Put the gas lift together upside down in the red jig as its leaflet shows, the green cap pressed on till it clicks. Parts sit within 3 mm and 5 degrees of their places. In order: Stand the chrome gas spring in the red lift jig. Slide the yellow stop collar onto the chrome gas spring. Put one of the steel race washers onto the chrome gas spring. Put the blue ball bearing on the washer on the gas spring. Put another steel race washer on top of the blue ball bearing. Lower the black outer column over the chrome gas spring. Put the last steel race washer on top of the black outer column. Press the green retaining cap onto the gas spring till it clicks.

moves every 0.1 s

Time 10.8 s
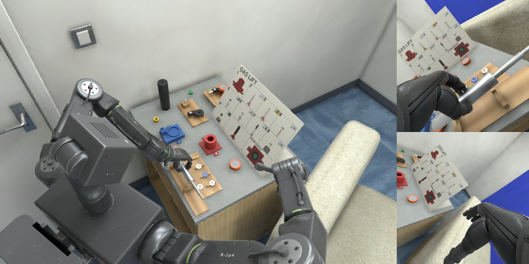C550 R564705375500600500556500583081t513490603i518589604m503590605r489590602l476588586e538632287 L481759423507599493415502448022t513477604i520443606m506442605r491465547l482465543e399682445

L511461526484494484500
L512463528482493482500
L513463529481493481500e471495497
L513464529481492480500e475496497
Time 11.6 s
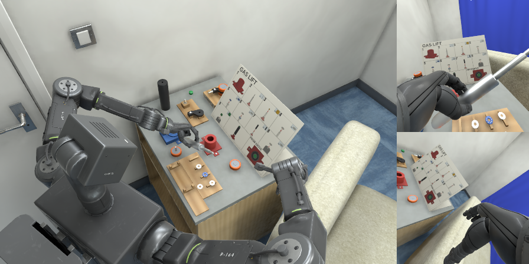C550 R564705375500600500556500583081t513490603i518589604m503590605r489590602l476588586e538632287 L491738439546580462426510433022t512477604i520443606m506442605r491465547l482465543e384679443

L514477528482493481500
L514485528481492480500
L513493528481492480500
L513499528481492480500
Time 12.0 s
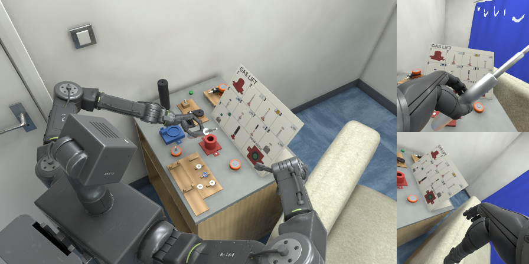C550 R564705375500600500556500583081t513490603i518589604m503590605r489590602l476588586e538632287 L496733447564560452434510426022t513477604i520443606m506443605r491464547l482465543e383683443

L513503528481492481500
L514505527482492481500
L514506527482492481500
L515506526482492481500
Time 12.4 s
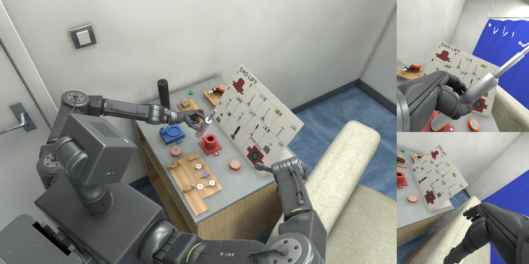C550 R564705375500600500556500583081t513490603i518589604m503590605r489590602l476588586e538632287 L501733456577536448442508419022t513477604i520443606m506443605r491464547l482465543e385694443

L515506526481492481500
L515507524482493481500
L513508522483493483500
L511510518486494485500
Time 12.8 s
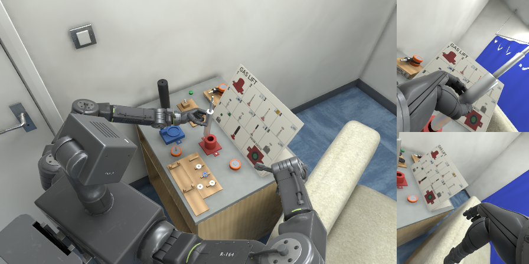C550 R564705375500600500556500583081t513490603i518589604m503590605r489590602l476588586e538632287 L506735464585511449448503414022t513477604i520443606m506443605r491464547l482465543e392703442

L508512513489495489500
L506513507493497493500
L503511503
L501508501
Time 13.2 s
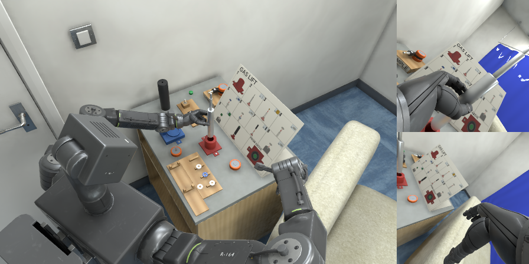C550 R564705375500600500556500583081t513490603i518589604m503590605r489590602l476588586e538632287 L508739467587500451451500413022t513477604i520443606m506443605r491464547l482465543e397708440

hold
hold
L499500499
hold
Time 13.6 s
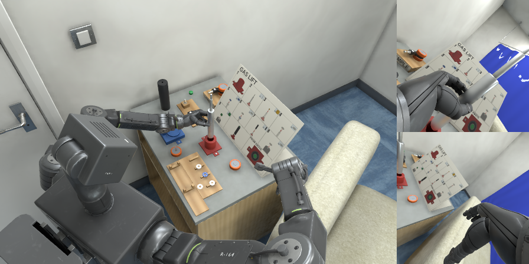C550 R564705375500600500556500583081t513490603i518589604m503590605r489590602l476588586e538632287 L508740467587500451451500413022t513477604i520443606m506443605r491464547l482465543e398709440

hold
hold
Lt506471488i497516494
hold
hold
